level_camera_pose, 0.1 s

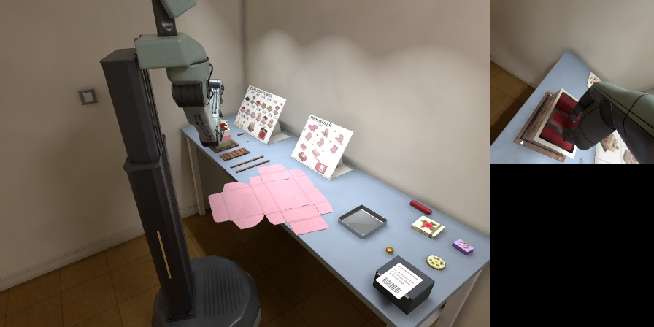R -199 674 1646, 22 96 -15, -38 23 90, 9, tips 20 36 149, 21 74 151, 9 53 78, -14 51 69. Base. Camera 824, -2 50 86, 100 5 0
R450668662522596485462523590009t500500500i500500500m500500500r500500500 B500500500

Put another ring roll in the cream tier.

R450669662522596485461523589000t501507498i501493498
